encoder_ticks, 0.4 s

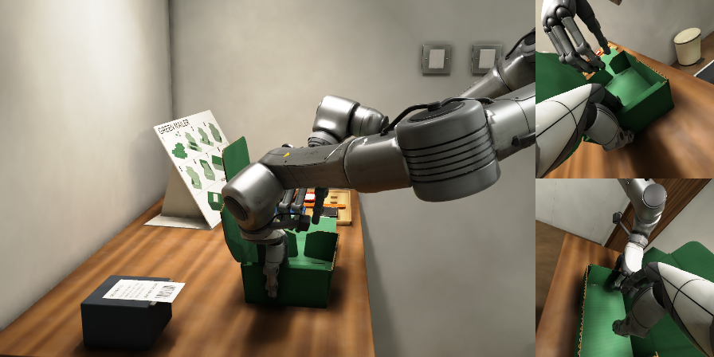R joints 44 32 -50 113 45 -69 16, 604 -2 125, 5 4 -100, 55 83 6, 53, tips 13 16 134, 24 85 136, 6 86 135, -11 87 131. L joints 62 43 -71 82 105 -54 -57, 654 118 30, 0 0 -100, 8 100 0, 17, tips 16 -36 134, 24 -69 134, 7 -69 134, -11 -68 131. Torso joints 779. Base. Camera 538 1118 463, 12 -97 -22, -99 -12 -1
2547,2408,1483,3333,2563,1264,2229,53,13,16,134,24,85,136,6,86,135,-11,87,131,2749,2535,1239,2986,3248,1438,1404,17,16,-36,134,24,-69,134,7,-69,134,-11,-68,131,779,0,0,2048

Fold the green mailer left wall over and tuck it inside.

2580,2424,1448,3189,2773,1347,1928,54,13,16,134,24,86,136,6,86,135,-11,87,131,2749,2536,1239,2987,3248,1438,1405,2,11,-57,126,23,-57,130,7,-61,131,-10,-64,129,779,0,0,2048
